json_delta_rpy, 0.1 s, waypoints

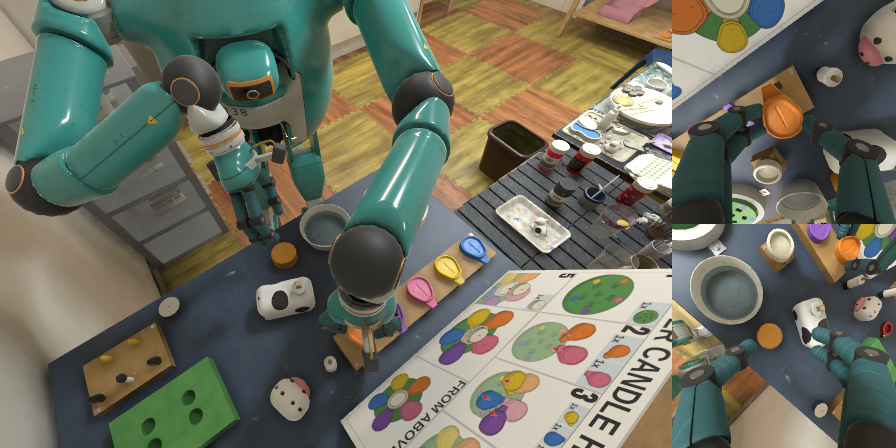R 410 -11 134, 35 21 -91, 92 -27 29, 61, tips 0 -40 146, 12 38 147, -12 38 147. L 604 96 66, 0 0 -100, -18 -98 0, 38, tips 0 28 145, 12 -29 147, -12 -26 146. Base. Camera 732 45 568, -55 10 -83, 23 97 -4

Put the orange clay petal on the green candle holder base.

{"right": {"position": {"x": 0.0, "y": -0.1, "z": -0.4}, "rotation": {"roll": 0.5, "pitch": 0.7, "yaw": 0.1}, "grip": 0.49, "thumb": {"thumb_x": 0.0, "thumb_y": 0.3, "thumb_z": -0.5}, "index": {"index_x": 0.0, "index_y": 1.1, "index_z": 0.0}, "middle": {"middle_x": 0.0, "middle_y": 1.4, "middle_z": -0.3}}, "left": {"position": {"x": -23.2, "y": 19.8, "z": 37.0}, "rotation": {"roll": 0.0, "pitch": 0.0, "yaw": -10.5}, "grip": 0.19, "thumb": {"thumb_x": 0.0, "thumb_y": -28.0, "thumb_z": -11.0}, "index": {"index_x": 0.0, "index_y": 26.0, "index_z": -7.9}, "middle": {"middle_x": 0.0, "middle_y": 22.1, "middle_z": -6.8}}, "base": {"forward": 0.0, "left": -0.2, "turn_left": 0.0}}
